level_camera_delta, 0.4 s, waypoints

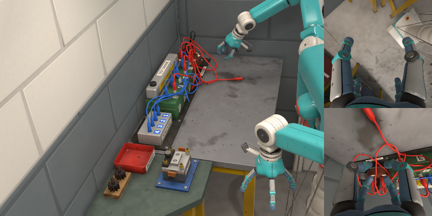R 230 938 1861, -43 86 26, -89 -38 -25, 39, tips 0 -26 123, 26 0 123, 0 26 123, -26 0 123. L 235 897 889, 0 100 1, 4 -1 100, 126, tips 0 73 123, 73 0 123, 0 -73 123, -73 0 123. Base. Camera 1881, -5 55 83, 100 9 0

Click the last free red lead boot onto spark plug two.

R514514494467563500501t500499500i501500500m500500500r500500500
